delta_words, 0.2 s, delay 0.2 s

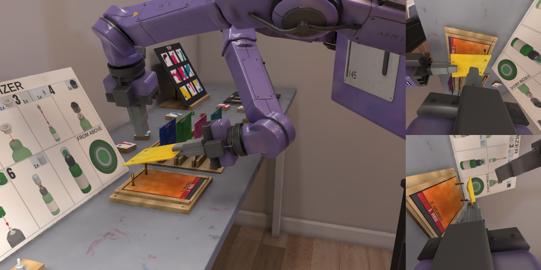R -54 307 811, -91 26 31, -25 -96 8, 1. L -130 245 777, 10 96 28, -95 0 32, 0. Base. Camera 1273, 0 32 95, 100 1 0

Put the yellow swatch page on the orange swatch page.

R left 1 down 15 near 4 tipaway 0 close 1 L right 0 tipaway 0 B500500500
